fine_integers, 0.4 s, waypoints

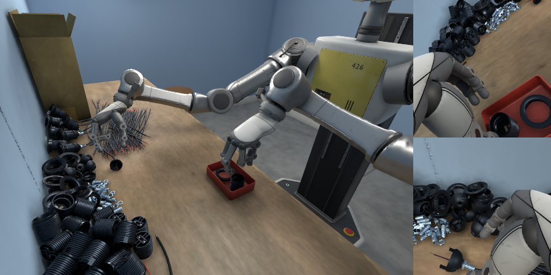R 867 -258 59, 7 61 -79, 99 -11 0, 32, tips 13 17 134, 17 84 136, 7 47 80, -11 43 71. L 597 48 94, 0 0 -100, -100 2 0, 48, tips 13 -19 134, 25 -83 135, 6 -82 135, -11 -43 71. Camera 934 392 455, -47 -72 -51, -85 53 4
86688,-25830,5927,-19594,-17480,-6710,3232,1311,1717,13390,1668,8413,13569,675,4725,8032,-1089,4344,7100,59655,4802,9392,21953,-22419,-28,4770,1333,-1875,13431,2548,-8285,13515,637,-8245,13500,-1068,-4348,7100

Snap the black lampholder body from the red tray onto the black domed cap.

86780,-22581,4119,-19441,-17589,-6660,3236,1296,1728,13390,1666,8429,13571,601,4727,8049,-1089,4344,7091,59638,4788,6359,22147,-22285,-6,4758,1331,-1938,13386,2564,-8245,13523,635,-8263,13504,-1068,-4345,7047
